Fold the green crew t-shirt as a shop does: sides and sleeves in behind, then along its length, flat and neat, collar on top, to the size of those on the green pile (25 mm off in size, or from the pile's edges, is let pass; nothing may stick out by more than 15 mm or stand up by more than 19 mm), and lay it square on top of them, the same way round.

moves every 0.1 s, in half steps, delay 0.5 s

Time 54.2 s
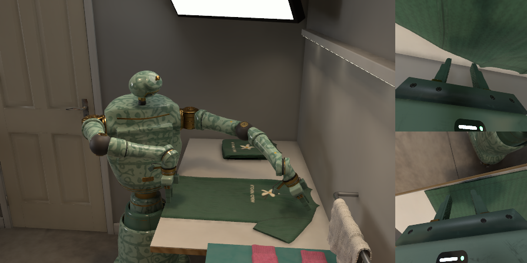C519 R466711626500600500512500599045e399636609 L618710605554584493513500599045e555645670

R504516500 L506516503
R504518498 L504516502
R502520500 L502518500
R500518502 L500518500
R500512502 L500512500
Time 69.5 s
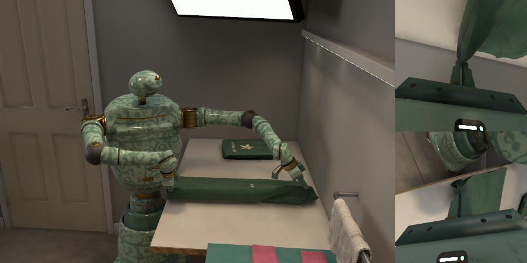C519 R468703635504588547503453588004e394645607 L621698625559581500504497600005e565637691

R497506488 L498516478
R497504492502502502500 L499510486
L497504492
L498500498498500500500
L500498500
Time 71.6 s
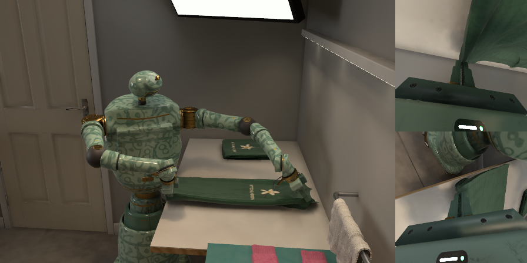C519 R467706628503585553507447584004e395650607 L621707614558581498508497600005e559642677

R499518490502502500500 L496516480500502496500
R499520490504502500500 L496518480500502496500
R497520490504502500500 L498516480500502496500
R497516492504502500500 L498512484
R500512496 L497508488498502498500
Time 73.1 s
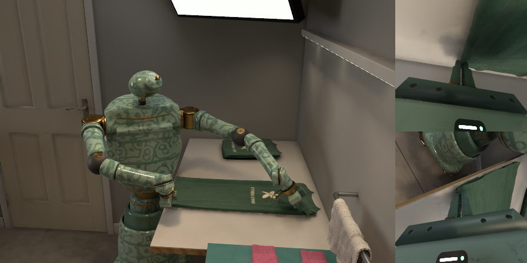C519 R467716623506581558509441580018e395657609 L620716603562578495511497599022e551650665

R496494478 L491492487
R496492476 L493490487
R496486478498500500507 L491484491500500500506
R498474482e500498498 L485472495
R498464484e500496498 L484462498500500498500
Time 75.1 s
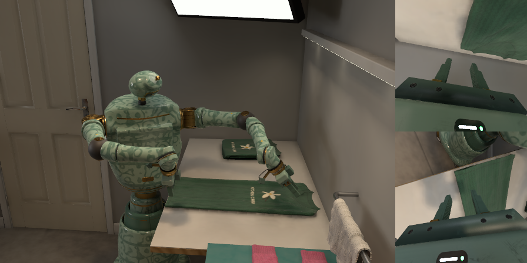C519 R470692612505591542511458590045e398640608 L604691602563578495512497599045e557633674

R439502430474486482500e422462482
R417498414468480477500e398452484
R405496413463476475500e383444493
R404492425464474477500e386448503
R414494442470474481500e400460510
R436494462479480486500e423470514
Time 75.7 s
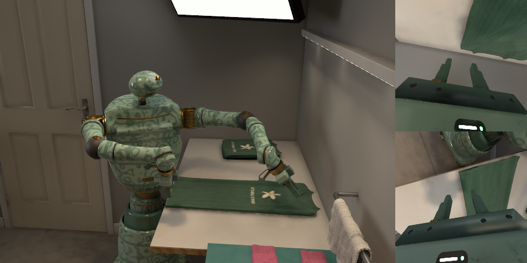C519 R466692606508593535505464593045e389636605 L605691602562578495512497599045e557633674

R462496480487488491500e455480510
R485498493e486494503
R498498500498500500500
hold
hold
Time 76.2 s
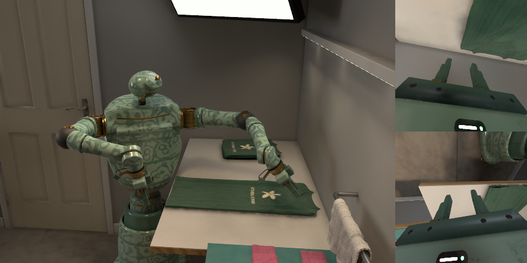C519 R444691587522597511482493598045e365626605 L604691602563578495512497599045e557633674

hold
L491498495502504500500
L472500485508514503500
R498500500 L447500469517528506500e486488479
L419498456525542508500e479484468
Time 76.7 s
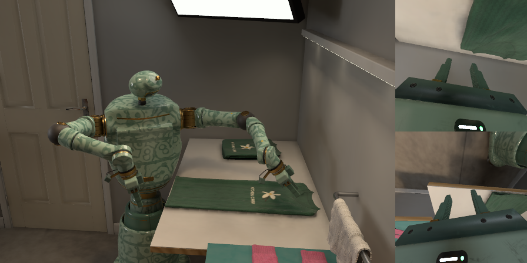C519 R439691585526597506477500597045e359623607 L604691602562578495512497599045e557633674

L394496448533556509500e472480463
L370496446541570510500e466478457
R500498502 L350494448545582510500e461478454
L335496454549590509500e453476452
L324498465553598507500e445470451
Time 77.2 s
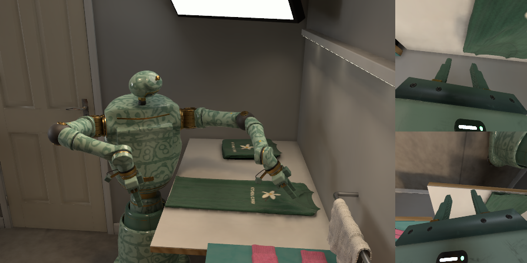C519 R439691585525597506477500597045e359623607 L597691597559580493526489596045e555631670

L319496480555604507500e439466452
L323498499557606504500e435468454
L329498515557606504500e434470458
L342498528555602503500e434470466
L361500538551596503500e437472470
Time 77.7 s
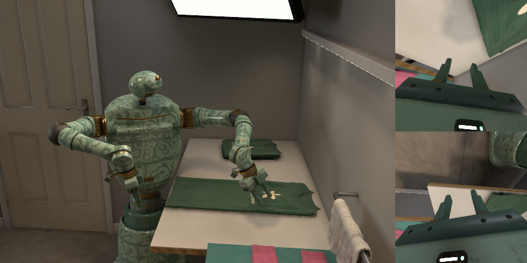C519 R439691585525597506477500597045e359623607 L563691585547588489577465553045e547626660

L380502542547588503500e441474476
L400504544543576504500e444480483
L422500542534562503500e454482486
L441500536528548501500e463488490
L462502526520532502500e477494494
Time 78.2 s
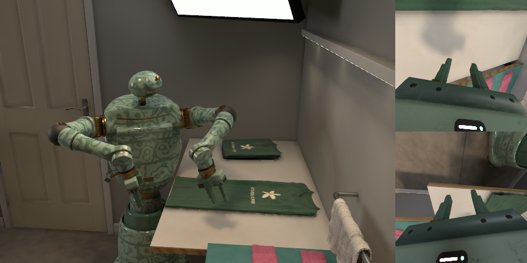C519 R439691585525597506477500597045e359623607 L514690585534594497576470442045e526616647

L481500514510518501500
L493500507
hold
L500498500
hold
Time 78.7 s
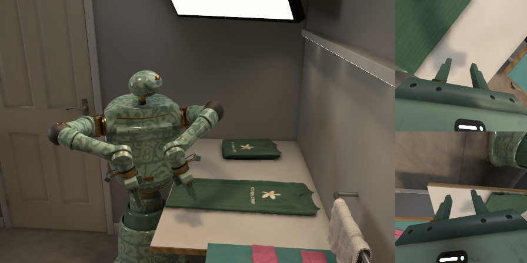C519 R439691585525597506477500597045e359623607 L492691596534594507528497404045e515612644

hold
hold
hold
L500500502
hold
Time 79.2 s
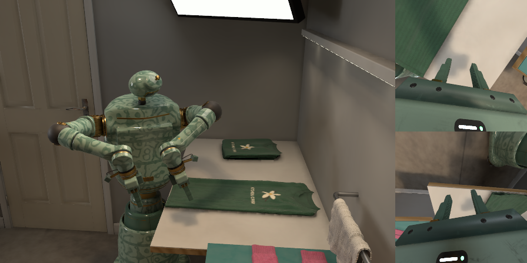C519 R439691585525597506477500597045e359623607 L490691597534594508523500403045e514612644

hold
L500498502
B501499503
B502497509
B504494518
B506491527
B508489535
B509486543
B511484550
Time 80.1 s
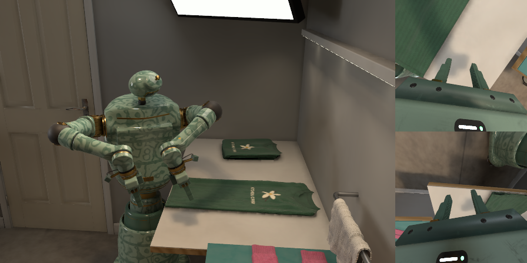C519 R440691584525597506476500597045e360623606 L491691597534594508524500403045e515612644

B513482557
B514480564
B516478569
B517477573
B518476577
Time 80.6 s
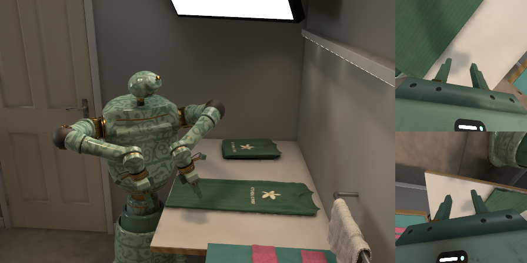C519 R454691582524597510463500593045e371623592 L502691601532594513537500407045e519612651

B518475581
B519474583
B520474584
B520474583
B519474583
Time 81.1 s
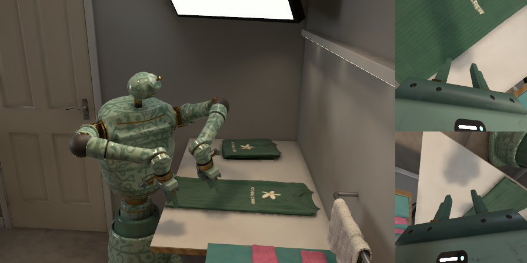C519 R476691581521597515443500582045e391623575 L519691612528594520557500418045e524612663

B519475582
B519475581
B517476576
B516477571
B515479566
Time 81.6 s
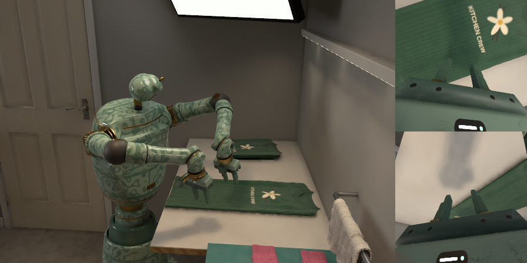C519 R509691591515597521419500558045e434623555 L539691633520594528581500442045e527612685

B514481561
B512483555
B511485548
B509487541
B507490532
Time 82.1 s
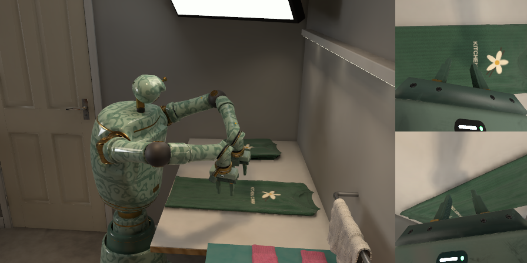C519 R532691606509597525406500534045e470623551 L549691655512594532594500466045e523612701

B505492524
B503495515
B501498507
hold
hold
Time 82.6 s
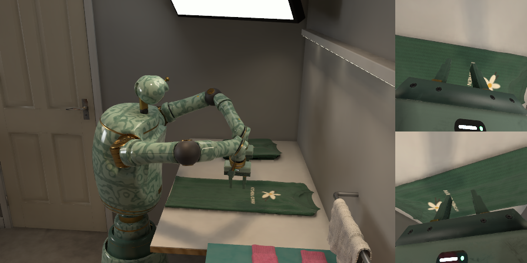C519 R544691618504597526401500517045e492623553 L552691670506594534599500483045e519612711

hold
R498514500 L498514500500500500503e507516505
R498528500500500500505 L498528500500500500505e513536507
R498544500 L498544500
R500550500500500500503 L500550498500500500503
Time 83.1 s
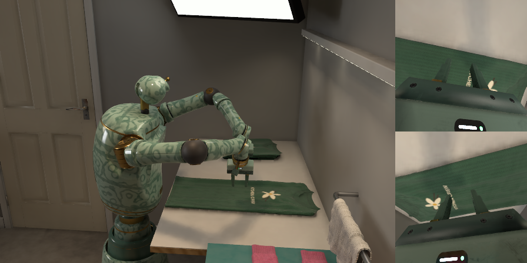C519 R545691621504597526401500514045e495623554 L552691672505594534599500486045e518612712

R498556498 L498556498
R498552498 L498554498
R498544500 L498544500
R498530500 L498530500
R498514500 L498516500498500500500
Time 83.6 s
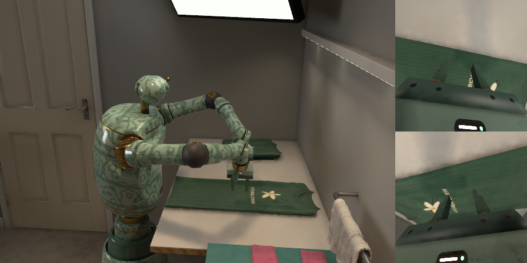C519 R545699621504597526401500514053e496628554 L552699672505594534599500486053e520620713

R498504500 L498504500498500500503
hold
L500498500
hold
hold
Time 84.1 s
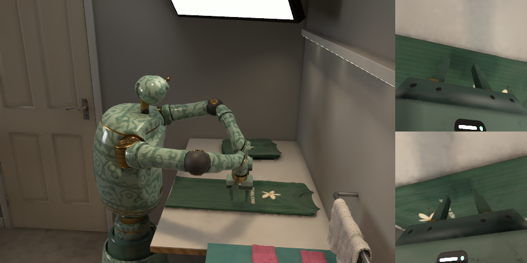C519 R545709620504597526401500514053e497634555 L552710672505594534599500486053e522626712

hold
R502502500 L500502500
R506508499 L502508500
R508512499 L506512499
R508514499 L506514499
R506514499 L504514500
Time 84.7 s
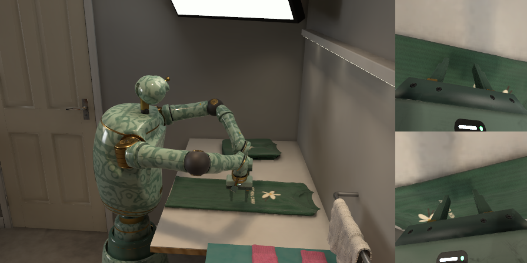C519 R545710620504597526401500514053e497634555 L552710672505594534599500486056e522626712

R502516500 L502516500
R500514500 L500514498
R500510500 L498510498
L498504500
hold
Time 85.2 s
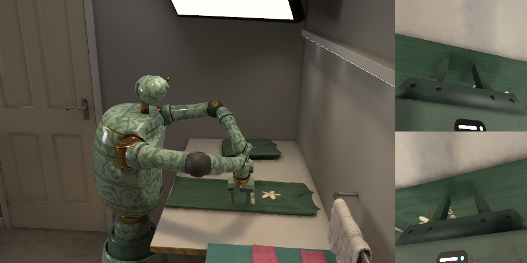C519 R547713620503597526401500514053e498636556 L554713672504594534599500486056e522629711

hold
hold
hold
R498506500 L500506500
R498512500 L500510500
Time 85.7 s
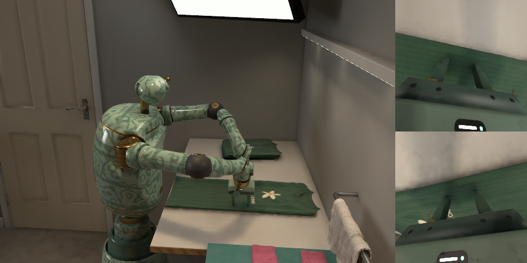C519 R547715620504597526401500514053e498638556 L554715672505594534599500486056e522631711

L498508500
L498502500500500500497
L498500500500500500509
hold
hold
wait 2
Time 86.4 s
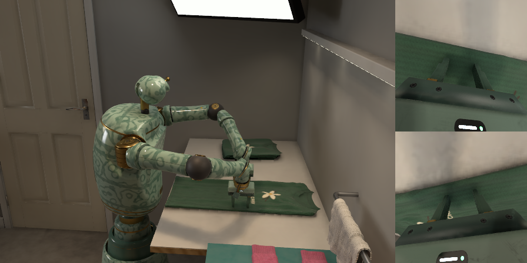C519 R547717620504597526401500514053e499639556 L554717672504594534599500486054e523632710

R500504500 L500502500
R500508500 L500506500
hold
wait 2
R498506500 L500504500
R498508500e502498504 L500508500
